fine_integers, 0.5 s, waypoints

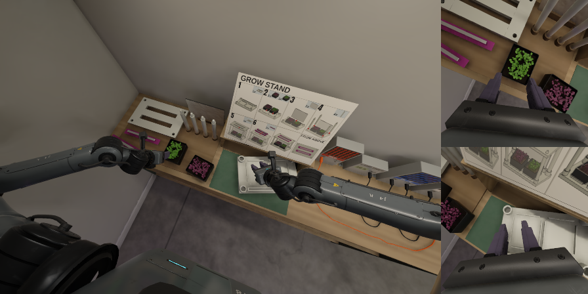R 433 -79 166, 43 35 -83, 62 -78 -1, 31. L 337 363 164, 43 10 -90, 25 -97 1, 54. Base. Head 20 69. Camera 213 19 853, 34 12 -93, 34 -94 0
43320,-7947,16615,-26745,-9318,-8077,3056,33685,36251,16375,-29913,-3770,-6926,5398,0,0,0,3500,11990

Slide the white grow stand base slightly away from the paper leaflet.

43888,-15175,8798,-27308,-5756,-10719,2974,34002,25176,11982,-29931,-250,-9492,1031,2,-11,-1,3504,11989
